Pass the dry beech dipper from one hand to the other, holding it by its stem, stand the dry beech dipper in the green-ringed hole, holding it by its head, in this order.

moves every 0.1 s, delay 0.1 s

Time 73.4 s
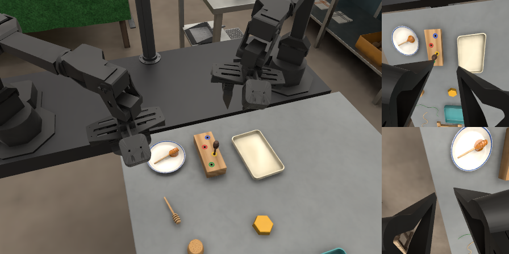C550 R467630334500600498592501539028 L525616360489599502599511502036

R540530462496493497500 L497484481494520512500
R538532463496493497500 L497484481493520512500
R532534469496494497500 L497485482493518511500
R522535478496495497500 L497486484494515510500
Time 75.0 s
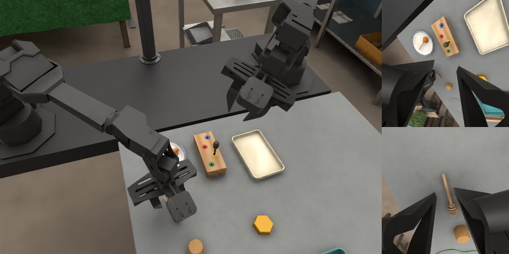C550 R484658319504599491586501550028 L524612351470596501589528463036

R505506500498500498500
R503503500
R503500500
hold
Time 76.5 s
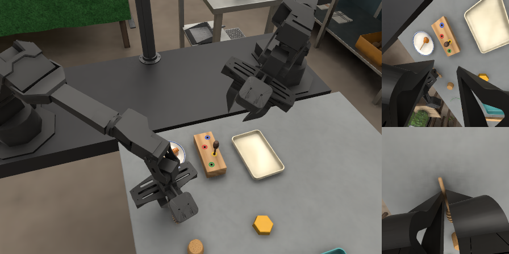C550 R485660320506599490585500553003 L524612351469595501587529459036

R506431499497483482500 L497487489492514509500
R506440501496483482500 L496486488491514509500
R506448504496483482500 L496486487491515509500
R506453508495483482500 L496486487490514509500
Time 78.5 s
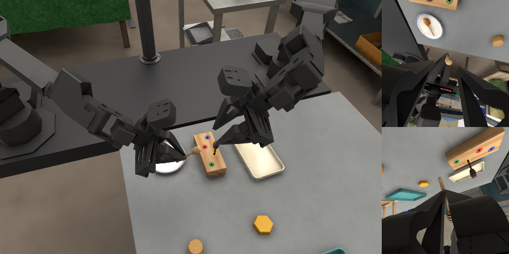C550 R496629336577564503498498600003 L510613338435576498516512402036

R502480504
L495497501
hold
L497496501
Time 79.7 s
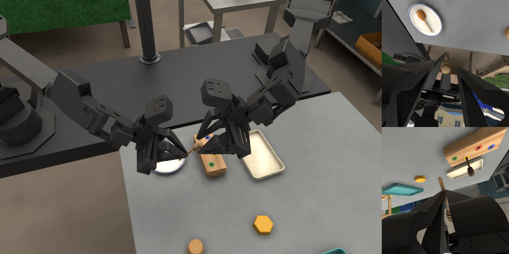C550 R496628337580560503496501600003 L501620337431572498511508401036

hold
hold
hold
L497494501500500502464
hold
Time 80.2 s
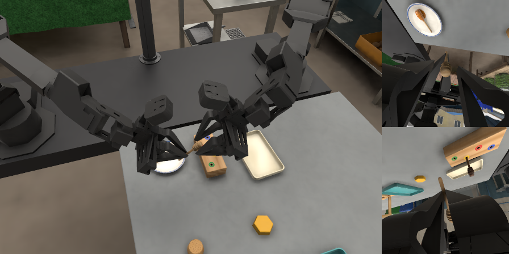C550 R496628337580560503496501600003 L501621337431572498511508401036

hold
L498494501499500501500
hold
hold
R501489499499500498500
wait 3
R502489499499500498527 L498494501
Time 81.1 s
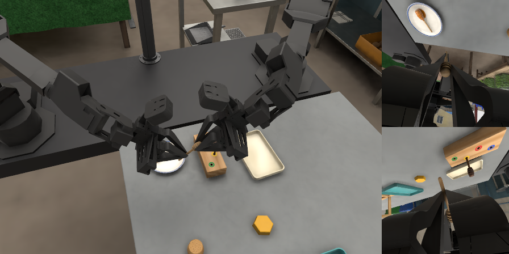C550 R496629337580560503496502600003 L500621337431572498512509401014

hold
hold
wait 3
R493479499499500496500
R483470498499500497500 L498492501
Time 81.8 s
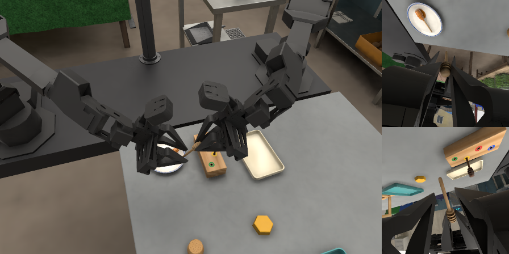C550 R496629337580560502496502600030 L500621337431572498512509401014

R471462499499500499500 L502485504497500497500
R463456500498500502500 L506478506495501493500
R462461505498500506500 L512475510495502488500
R463469510497499510500 L516472511494504485500
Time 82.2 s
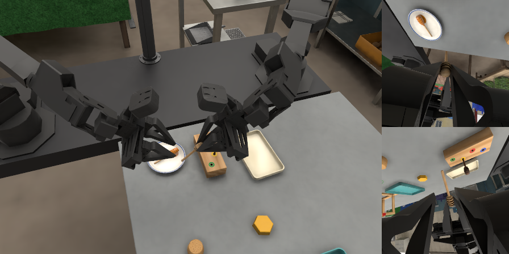C550 R488622337578562503496500600030 L502623338435576499512509401014

R464476514497499513500 L519474512494504482500
R465481516496499514500 L520478513494504480500
R467481516496499514500 L519480513494504480500
R470480515496499513500 L516481513494504480500
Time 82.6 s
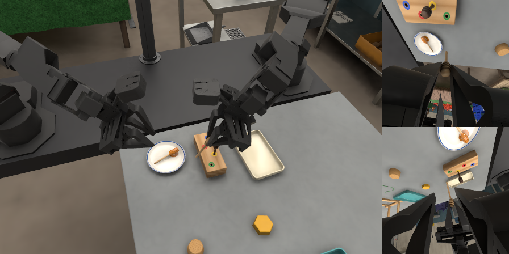C550 R477618341567574503496500600030 L508623341454589501510506401014

R474480513496499512500 L512490511496504480500
R480480510496499509500 L508502508497504480500
R485481508497499506500 L503513505499504481500
R490482505497500503500 L498520502499503484500
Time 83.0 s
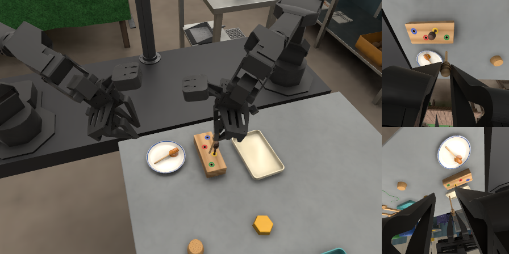C550 R468617345553585502496501600030 L513624345476597502506503400014

R494483503 L496515501499502488500
L495508500498501492500
L496501500
L497496499
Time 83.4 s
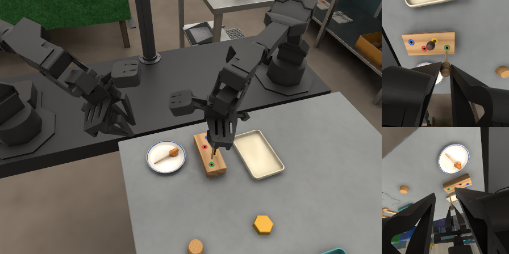C550 R466617346550587501496501600030 L512632346491600503504504400014

hold
hold
L499492499497501502500
L501492499495501503500
L502495499
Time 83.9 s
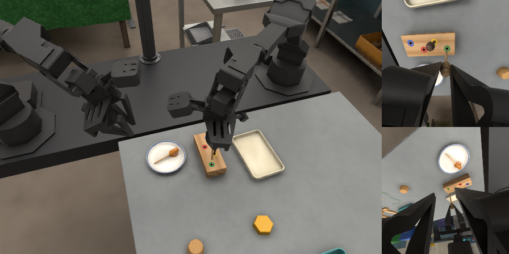C550 R466617346550587501496501600030 L512632346492600503504503400014

L503492500495500503500
L503486499495500503500
hold
hold
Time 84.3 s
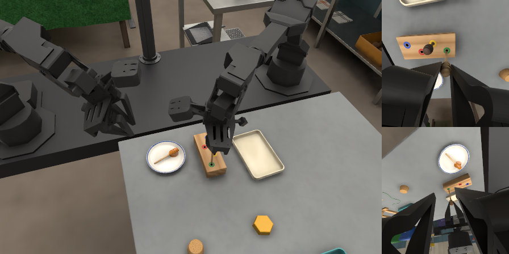C550 R466617346550587501496501600030 L512636346491600502503502400014

L502481499
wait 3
L501482499496500503500
L500483499
L500485499
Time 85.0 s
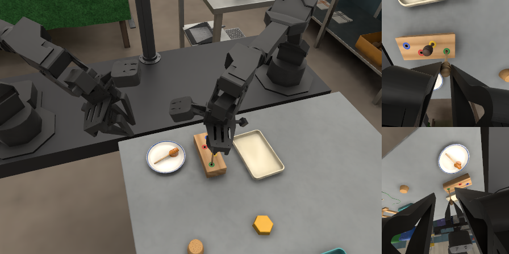C550 R466617346550587501496501600030 L512637346491600502503502400014

L500486499
L500488499
L501488499
L501489499497500503500
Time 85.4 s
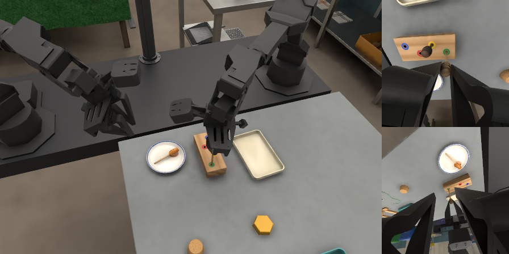C550 R466617346550587501496501600030 L512638346491600501503502400014

L501489499
L501489499
L500489499
L500489499498500502500
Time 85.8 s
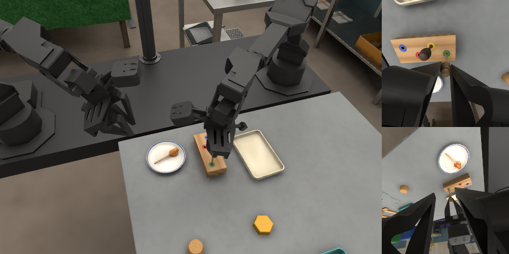C550 R466617346550587501496501600030 L512641346490600502503502400014

L500489499
L500491500
L500493500
L500495500499500501500
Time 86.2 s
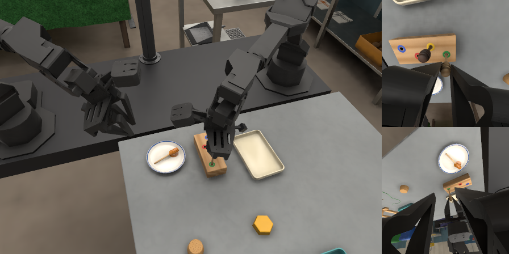C550 R466617346550587501496501600030 L512642346490600502503502400014

L500495500
L499496499
L499498499
L499499499
hold
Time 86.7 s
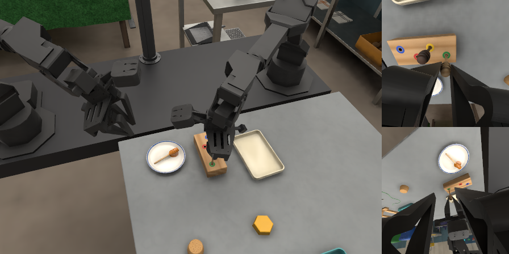C550 R466617346550587501496501600030 L512643346490600502503502400014

hold
hold
hold
L500496500499500501510
hold
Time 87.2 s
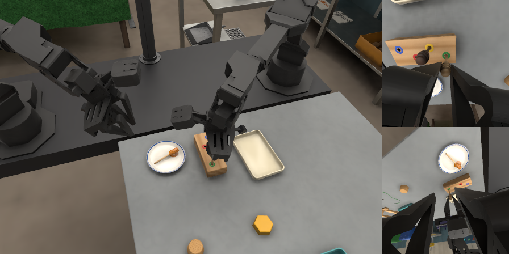C550 R466617346550587501496502600030 L512643346490600502503502400014

hold
L499494499
L499494499
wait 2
L499478498497500502500
L499462497496499503500
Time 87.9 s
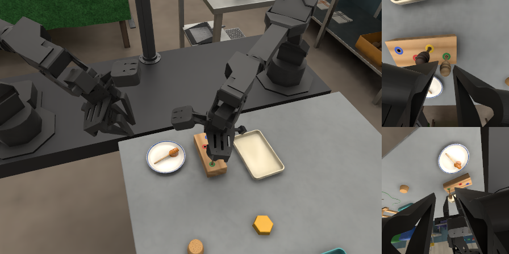C550 R466617346550587501496502600030 L513644346491600502503502400024

L500449497
L501441498
L507441505
L513445513496500503500
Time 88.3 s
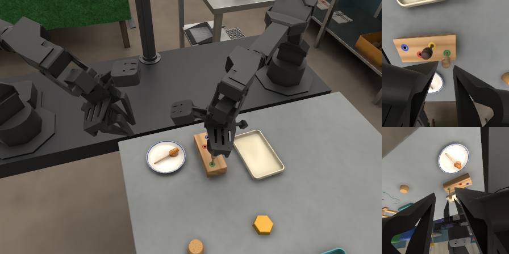C550 R466617346550587501496502600030 L513638346491600502503503400024

L516452517
L517462519
L513473515
L508479509
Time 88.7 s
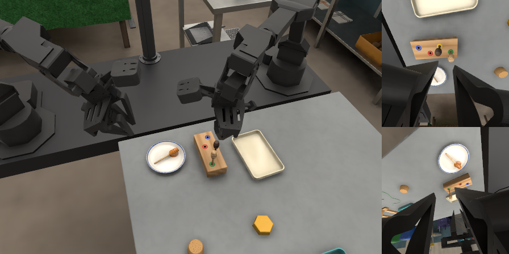C550 R466617346550587501496502600030 L517627351490599501503502400024

hold
hold
hold
L501483500496499503500
hold
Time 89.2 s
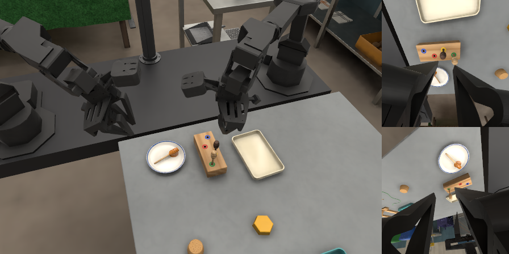C550 R466617346550587501496502600030 L518626353490600502503502400024

hold
L502484501
hold
hold
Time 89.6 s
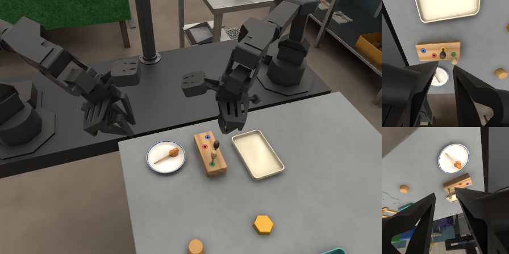C550 R466617346550587501496502600030 L518626353490599501504502400024

hold
hold
hold
hold
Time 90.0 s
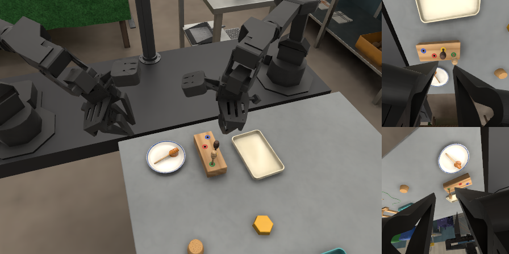C550 R466617346550587501496502600030 L518626353490599501504502400024

done
